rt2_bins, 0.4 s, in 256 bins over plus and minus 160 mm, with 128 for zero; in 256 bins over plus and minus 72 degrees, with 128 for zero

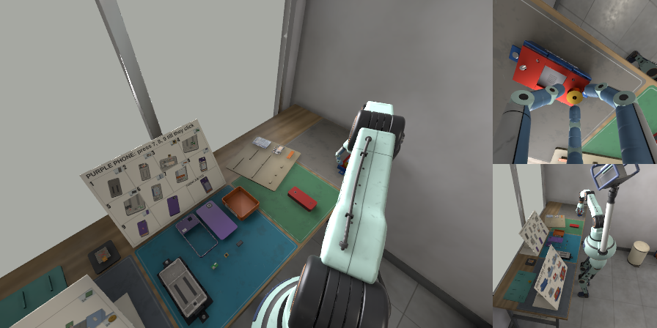R 218 -650 46, 0 0 -100, -1 100 0, 34, tips 0 -25 147, 21 13 147, -22 13 147. Base. Camera 27 155 768, 50 -47 -72, -69 -73 0

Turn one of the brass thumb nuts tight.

0 128 128 128 128 128 133 195 128 130 128 126 127 129 130 127 128 128 128 128
